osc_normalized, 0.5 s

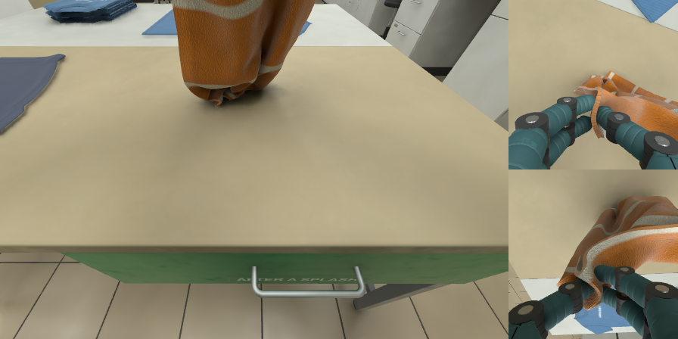R 551 -87 590, 37 0 -93, -1 100 0, 0, tips 0 -7 145, 12 9 146, -12 10 147. L 548 99 590, 38 0 -93, 25 -96 10, 0, tips 0 10 147, 12 -6 148, -12 -8 149. Base. Head 0 49. Camera 187 0 430, 66 0 -75, 0 -100 0

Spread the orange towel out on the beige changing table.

[0.182, -0.013, 0.498, 0.001, -0.322, -0.002, 1.00, 0.000, 0.000, 0.000, 0.000, 0.000, 0.000, 0.000, 0.000, 0.000, 0.191, 0.014, 0.497, -0.001, -0.325, -0.005, 1.00, 0.000, 0.000, 0.000, 0.000, 0.000, 0.000, 0.000, 0.000, 0.000, 0.000, 0.000, 0.000, 0.000, 0.000]
